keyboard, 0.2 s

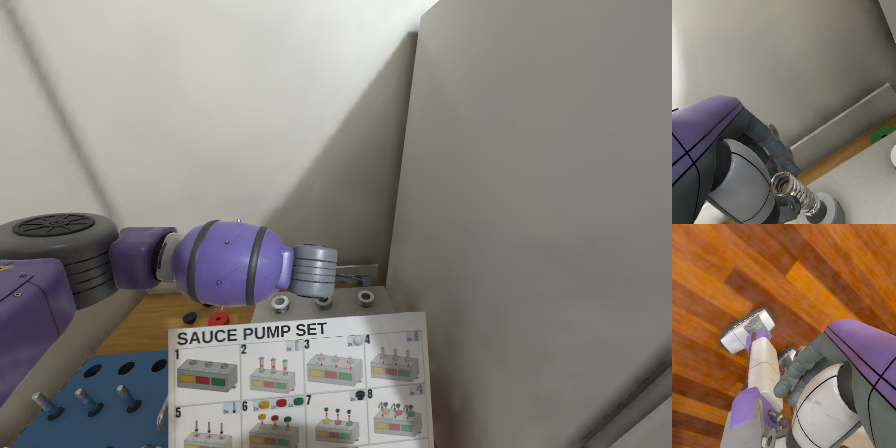R 188 863 -242, -28 50 82, -23 79 -57, 30, tips 15 25 124, 21 69 125, 4 69 126, -12 70 122. L -32 373 419, -2 97 26, 8 26 -96, 13, tips 13 -34 123, 24 -62 125, 6 -61 124, -10 -44 55. Base. Camera 1354, 0 45 89, 100 0 0

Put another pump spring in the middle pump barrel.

L> x13 thumb 1 0 1
